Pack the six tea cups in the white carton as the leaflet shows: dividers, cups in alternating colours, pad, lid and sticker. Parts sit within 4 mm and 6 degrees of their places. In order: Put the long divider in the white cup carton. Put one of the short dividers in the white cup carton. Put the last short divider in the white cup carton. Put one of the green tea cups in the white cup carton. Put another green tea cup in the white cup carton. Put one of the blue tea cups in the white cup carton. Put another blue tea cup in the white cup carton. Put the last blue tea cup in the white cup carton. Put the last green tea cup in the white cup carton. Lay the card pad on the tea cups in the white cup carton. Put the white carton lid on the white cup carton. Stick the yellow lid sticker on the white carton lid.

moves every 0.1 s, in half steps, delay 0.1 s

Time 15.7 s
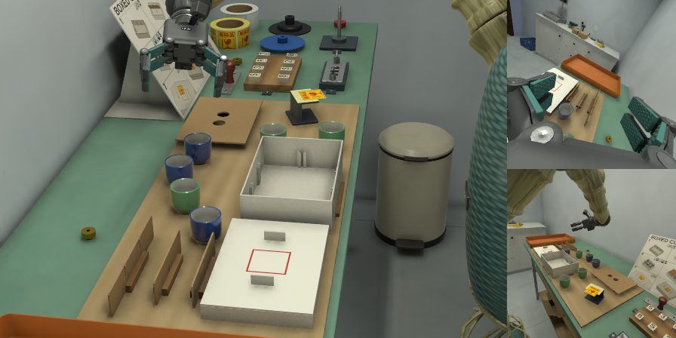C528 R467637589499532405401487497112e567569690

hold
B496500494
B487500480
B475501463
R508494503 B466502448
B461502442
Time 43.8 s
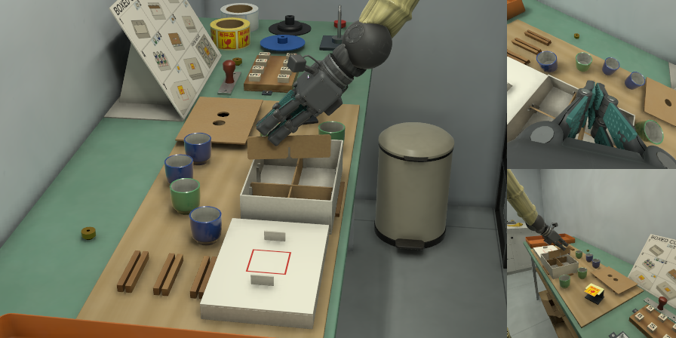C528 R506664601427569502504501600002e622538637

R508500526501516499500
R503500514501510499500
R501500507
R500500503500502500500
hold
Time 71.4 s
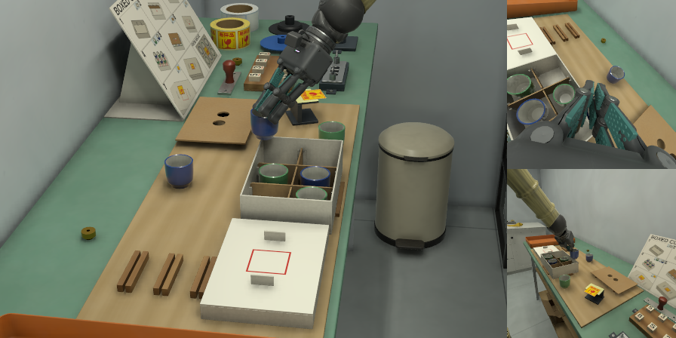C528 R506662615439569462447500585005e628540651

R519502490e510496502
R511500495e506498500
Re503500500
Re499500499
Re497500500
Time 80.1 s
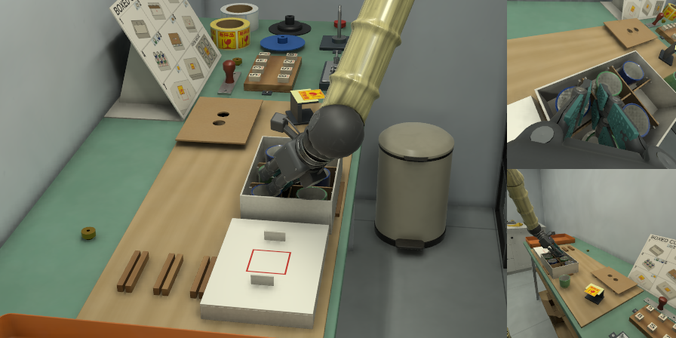C528 R506682585460569561582498557013e586556611

hold
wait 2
R501472504
R505446511500500500509
R522444540499500499500
R539464568497498500500
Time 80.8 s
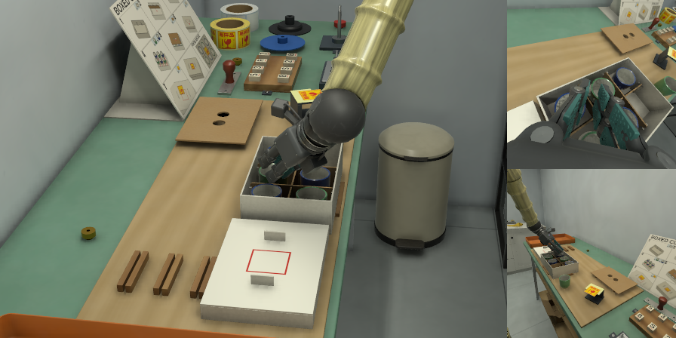C528 R507676586460569561582498557018e590553614

R544482586497498500500
R547492588497498500500
R547498588499498499500
R548500590499498499500
R548500590499498499500
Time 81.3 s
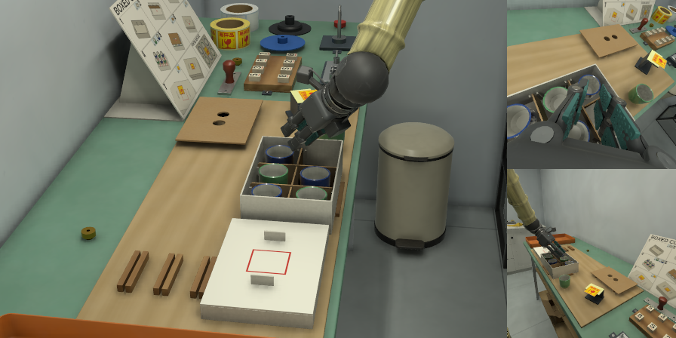C528 R520671610459570558581499559022e604546633

R548500590499498499500
R547498588497500500500
R547498586497500500500
R540500573499498499500
R530500554
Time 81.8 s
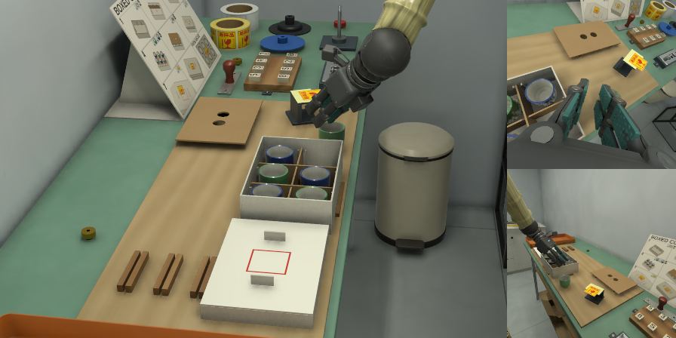C528 R533671634458572555580500560022e621544654

R515500530
hold
hold
hold
R491516511
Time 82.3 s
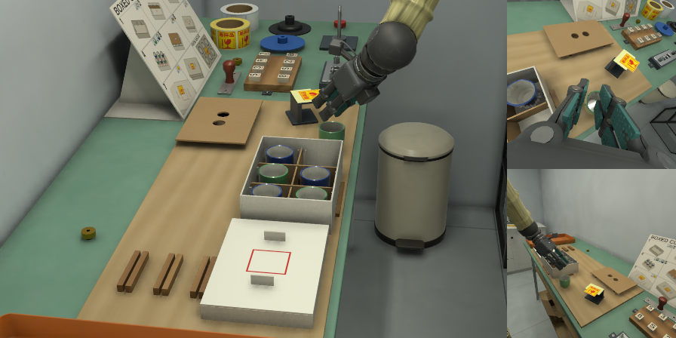C528 R535671640458572555580500561022e627544660

R480534522499500499500
R478544524
R484540518
R493534510
R494530506
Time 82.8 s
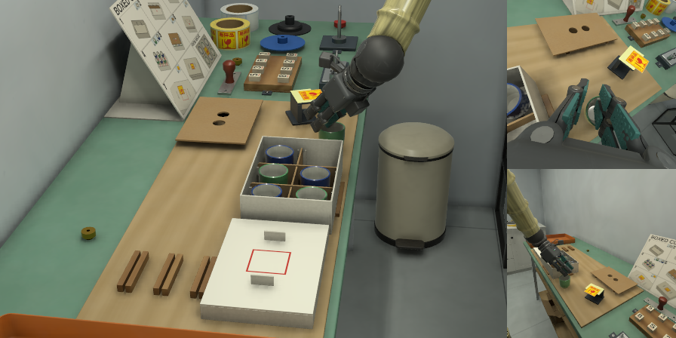C528 R532679645459573555580500560022e620549663

R497520503
hold
hold
R500500500500500500478
hold
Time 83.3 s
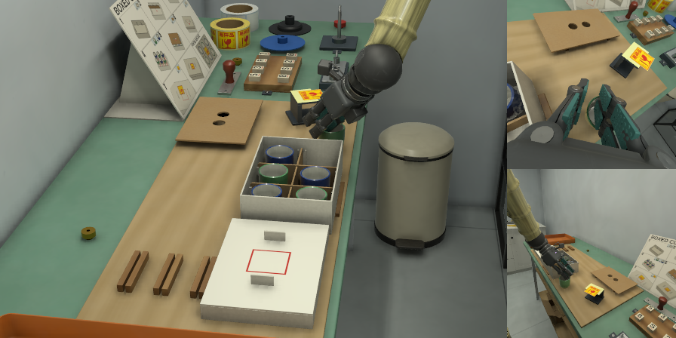C528 R531683645459573555580500561022e616551664

R500500500
hold
R501494499
R500466497
R499434493
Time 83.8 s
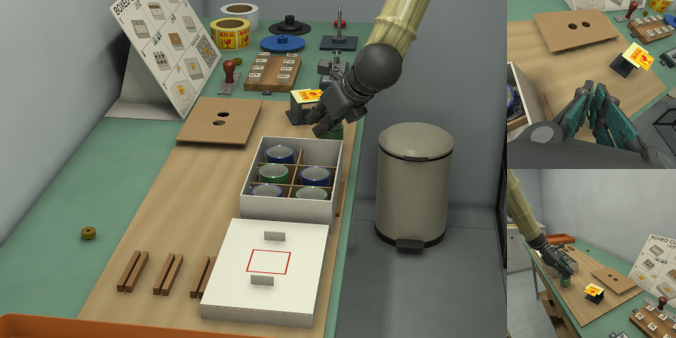C528 R531683645459573555580500561006e616551664

R495414477
R489412457500502500500
R481436429500504500500
R476464406500506500500
R473488401
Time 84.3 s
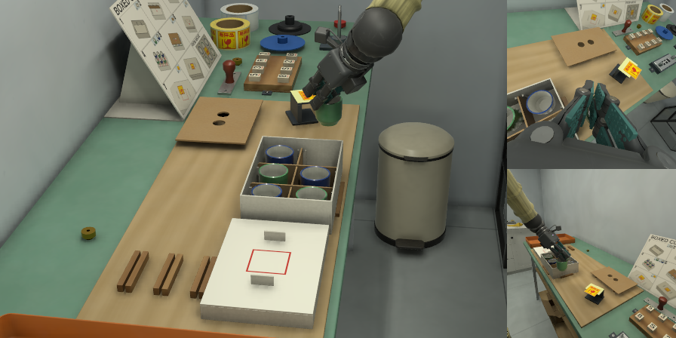C528 R528663633460573555581500559006e626543657

R475500408500504500500
R483504430
R489502455
R495500474
R497500486500502500500
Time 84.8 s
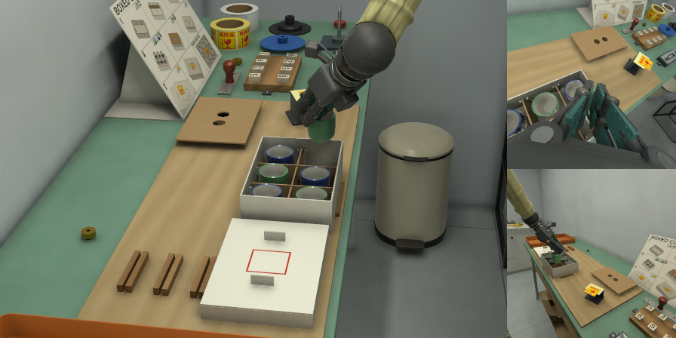C528 R523662614461573557582500557006e615542641

hold
R499500499500500500500
hold
hold
R501528501500500503500
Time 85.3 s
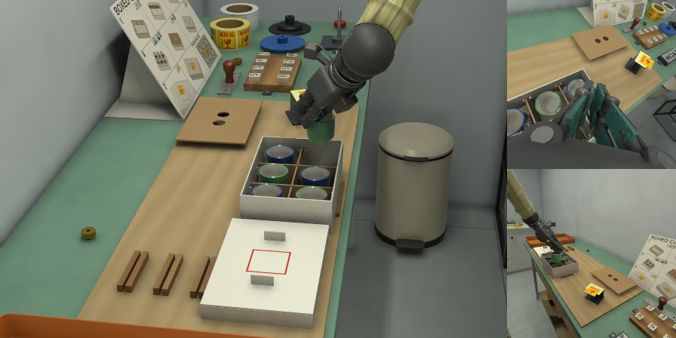C528 R523663613462573557583500556006e614542639

R503556503499500504500
R503572503
R501572501
R501562499
R501542499
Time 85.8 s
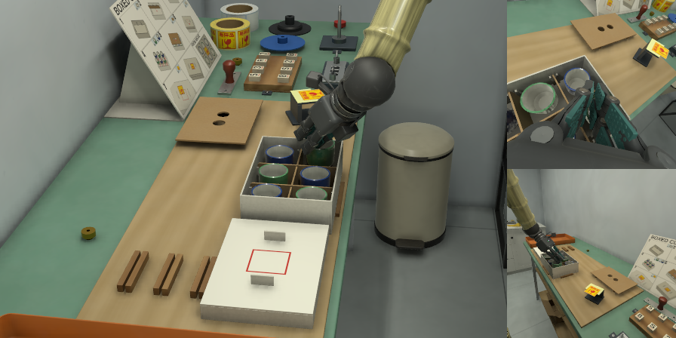C528 R523679614460572556583502556006e605546636

R501522499
R500508500500500503510
R500502500500500500507
hold
R500498500500500500500
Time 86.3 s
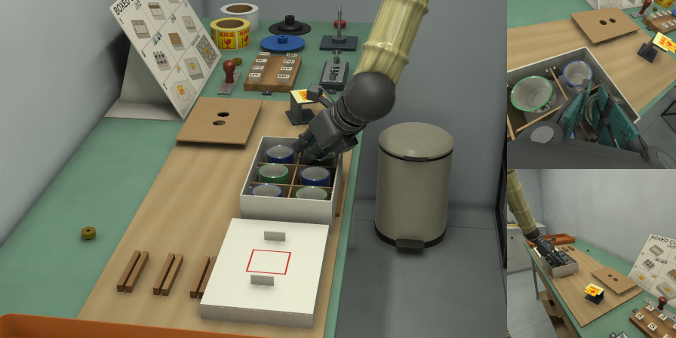C528 R523683614460572556583502556014e601548635

hold
hold
hold
hold
R500468503
R494442511500496500517
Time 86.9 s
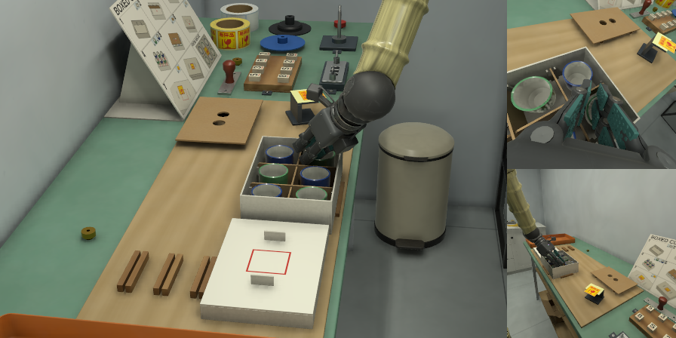C528 R523682614460572556583502556013e601548635

R478446541500486500500
R458468571501476501500
R446492588501470501500
R448502590501468501500
R448508590501468501500e521526585
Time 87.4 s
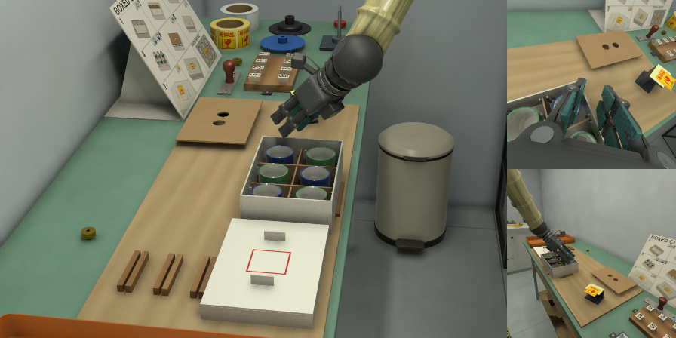C528 R514673630450572548571502571030e612547650

R446510591501468501500
R446510591501468501500
R449510591501468501500
R448508590503468503500
R448510590503468503500
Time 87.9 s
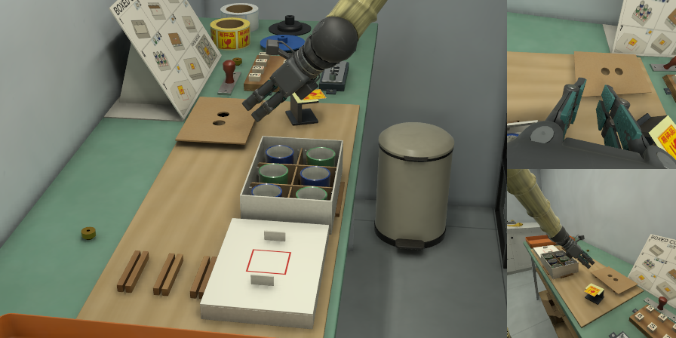C528 R500675654437571532547501588030e618556673

R448510590501468501500
R449508588501470501500e508526537
R456506576501474501500e500518520
R467504555501478501500
R480502531501488501500
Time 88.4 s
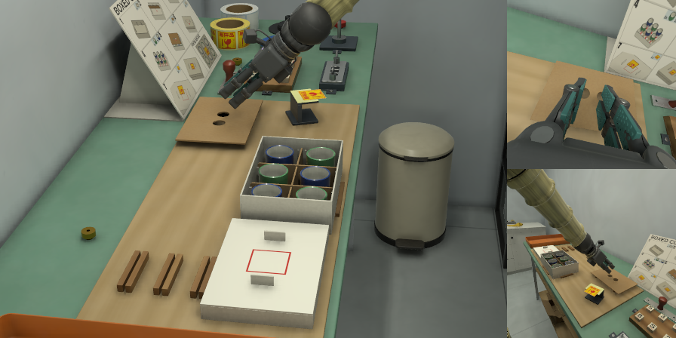C528 R487678677430570515522500598030e620564686

hold
hold
hold
R486518503
R472536505
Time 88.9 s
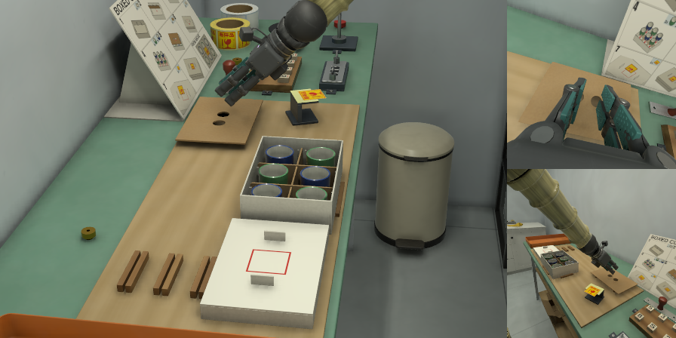C528 R485678679429569514519500598030e620565687

R469542505
R476538504
R484534501
R492532500
R497520500
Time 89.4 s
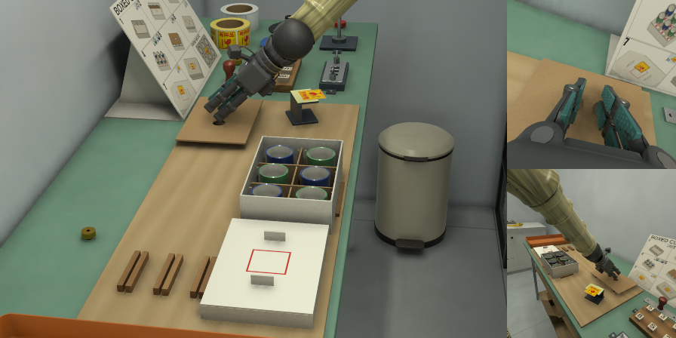C528 R479688680429570514519500598030e612574691

R500504500
hold
R499500499500500500470
hold
hold
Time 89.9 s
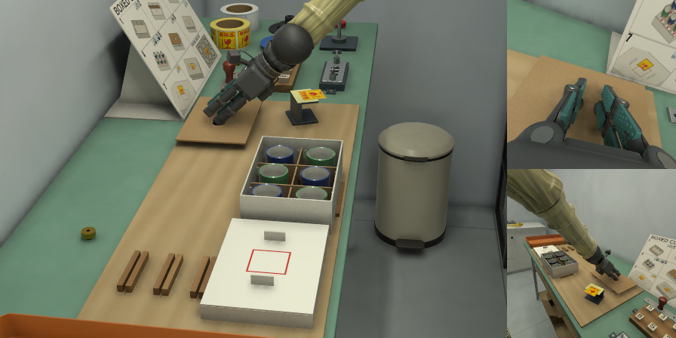C528 R478691681429570514519500598022e611577693

R501498499
R501494499
R501468496
R504440487
R513424468
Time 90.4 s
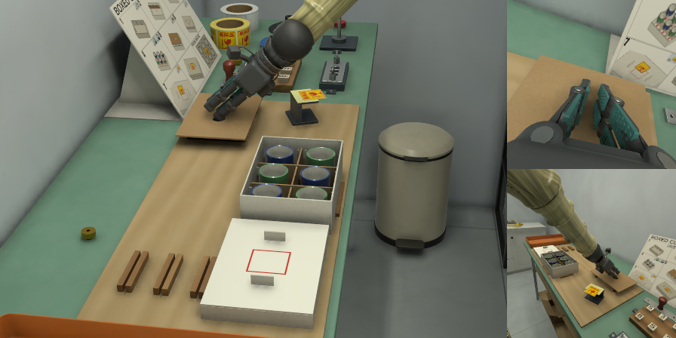C528 R478686680429569513519500598017e612575692

R523426447e525428437
R532450427e525446454
R538474413e520470478
R541492407e514486492
R541500407500498500500e507490490
